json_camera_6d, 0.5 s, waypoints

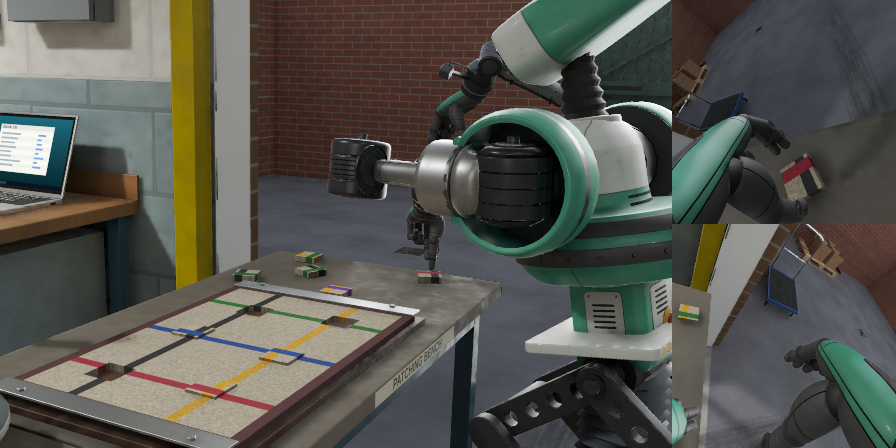R 249 -169 1721, -2 98 22, -50 -20 84, 96, tips 15 -12 123, 21 106 124, 4 106 125, -13 107 122, -28 104 102. L 204 74 1662, -2 98 22, -9 22 -97, 62, tips 15 -8 124, 24 -85 125, 7 -85 126, -10 -40 66, -22 -39 59. Base. Camera 1248, 2 -98 -20
{"right": {"position": [0.249, -0.169, 1.721], "rotation": [-0.864, 0.089, -0.495, -0.502, -0.199, 0.842], "gripper": 0.096, "thumb": [0.015, -0.012, 0.123], "index": [0.021, 0.106, 0.124], "middle": [0.004, 0.106, 0.125], "ring": [-0.013, 0.107, 0.122], "little": [-0.028, 0.104, 0.102]}, "left": {"position": [0.204, 0.074, 1.662], "rotation": [0.996, 0.039, -0.085, -0.092, 0.215, -0.972], "gripper": 0.062, "thumb": [0.015, -0.008, 0.124], "index": [0.024, -0.085, 0.125], "middle": [0.007, -0.085, 0.126], "ring": [-0.010, -0.040, 0.066], "little": [-0.022, -0.039, 0.059]}, "base": [0.000, 0.000, 0.000]}

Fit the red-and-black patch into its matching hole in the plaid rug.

{"right": {"position": [0.249, -0.169, 1.721], "rotation": [-0.864, 0.089, -0.495, -0.502, -0.199, 0.841], "gripper": 0.096, "thumb": [0.015, -0.012, 0.123], "index": [0.021, 0.106, 0.124], "middle": [0.004, 0.106, 0.125], "ring": [-0.013, 0.107, 0.122], "little": [-0.028, 0.104, 0.102]}, "left": {"position": [0.201, 0.108, 1.672], "rotation": [0.996, 0.040, -0.076, -0.082, 0.217, -0.973], "gripper": 0.062, "thumb": [0.015, -0.008, 0.124], "index": [0.024, -0.085, 0.125], "middle": [0.007, -0.085, 0.126], "ring": [-0.010, -0.040, 0.066], "little": [-0.021, -0.039, 0.059]}, "base": [0.000, 0.000, 0.000]}
